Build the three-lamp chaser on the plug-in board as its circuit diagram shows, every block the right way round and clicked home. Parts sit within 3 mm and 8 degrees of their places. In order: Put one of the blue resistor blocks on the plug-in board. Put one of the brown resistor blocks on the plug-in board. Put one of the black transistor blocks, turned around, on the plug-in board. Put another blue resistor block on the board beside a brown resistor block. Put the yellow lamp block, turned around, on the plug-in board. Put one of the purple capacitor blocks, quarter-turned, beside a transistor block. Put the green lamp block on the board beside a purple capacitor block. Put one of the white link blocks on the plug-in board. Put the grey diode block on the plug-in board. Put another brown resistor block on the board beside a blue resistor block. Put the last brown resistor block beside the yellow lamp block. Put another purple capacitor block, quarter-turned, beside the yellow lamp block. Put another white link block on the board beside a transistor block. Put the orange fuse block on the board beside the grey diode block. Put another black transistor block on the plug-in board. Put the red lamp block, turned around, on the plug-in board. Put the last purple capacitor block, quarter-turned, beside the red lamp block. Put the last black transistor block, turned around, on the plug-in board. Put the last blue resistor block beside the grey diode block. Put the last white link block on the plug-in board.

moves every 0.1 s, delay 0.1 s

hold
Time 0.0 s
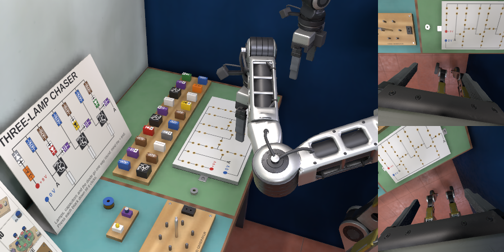C540 R580672519500600500556500583110e636576537 L538680462500600500556500583110e540650395

R500502500 L500502500
R500508500e500508500 L500508500e500508500
R500513500e500513500 L500513500e500513500
R500511500e501512500 L500511500e500512500
hold
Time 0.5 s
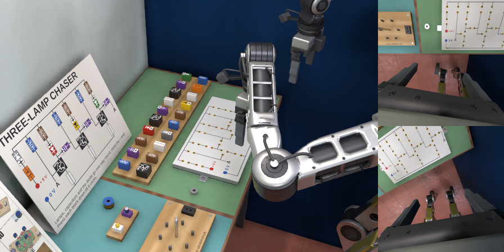C540 R580676519500600500556500583110e636579537 L538684462500600500556500583110e540653394

hold
L500500500
hold
hold
B500500501
B499500506
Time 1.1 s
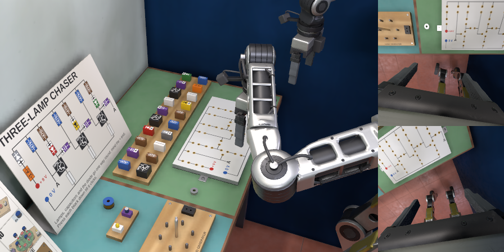C540 R580676519500600500556500583110e636580537 L538684462500600500556500583110e540654395

B499500513
R500500500 B498500523
L500500499 B497500532
B495500540
R500500499 B495500547
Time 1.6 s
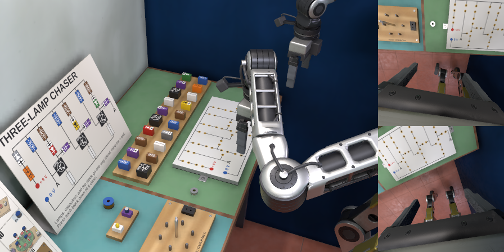C540 R576676512500600500550500587110e629580535 L538684453500600500550500587110e546654383

B494500554
R499500499 B494499561
L500500499 B493499567
B493499572
B492500576
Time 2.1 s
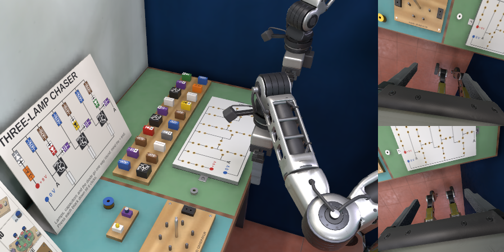C540 R567676495500600500532500595110e616580528 L542684429500600500532500595110e562654364

B492500580
B491500582
B491499583
B491499584
R500500500 B492499584
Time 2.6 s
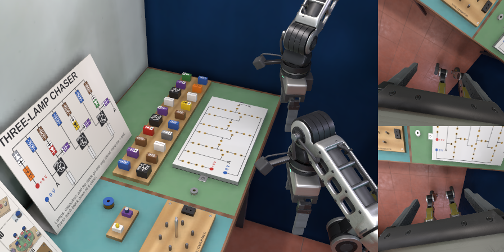C540 R561676463500600500500500600110e595580508 L558684393500600501500499600110e602654336

B492499583
B492499580
B492500577
B492500572
B493500567
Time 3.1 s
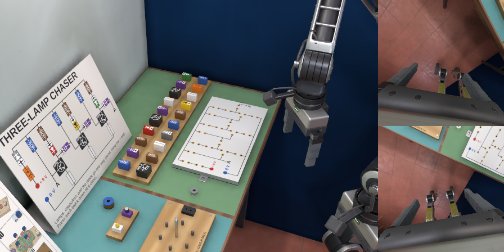C540 R564676433500600500470500596110e584580487 L583684366500600500470499595110e640654324

B493499562
R500500501 B494500556
B495500549
B496500541
L499500500 B497500533
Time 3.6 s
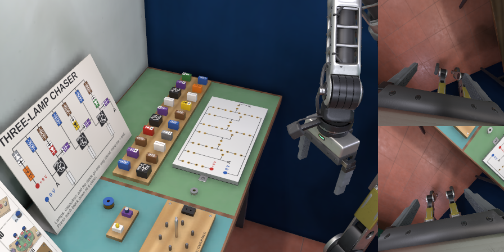C540 R572676414500600500451500587110e580580472 L604684352500600500451499587110e667654323

R499500501 L499500501 B498500524
B498500515
R499500501 L499500501
R500500501 B504500496
B514500485
